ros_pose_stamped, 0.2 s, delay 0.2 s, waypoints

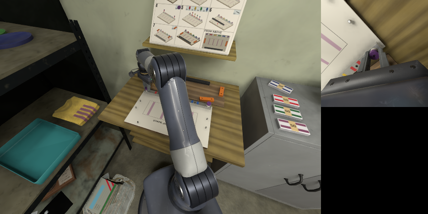R 648 39 54, 0 0 -100, 89 47 0, 24. Base. Camera 16 132 601, 62 -18 -76, -28 -96 0
pose: {position: {x: 0.6479, y: 0.0389, z: 0.0542}, orientation: {x: 0.517, y: 0.856, z: 0.001, w: 0.000}}
gripper: {position: 0.0239}
base: {forward: 0.0000, left: 0.0000, turn_left: 0.000}

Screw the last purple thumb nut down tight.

pose: {position: {x: 0.6476, y: 0.0393, z: 0.0549}, orientation: {x: 0.877, y: 0.480, z: 0.003, w: -0.003}}
gripper: {position: 0.0000}
base: {forward: -0.0002, left: -0.0003, turn_left: 0.000}
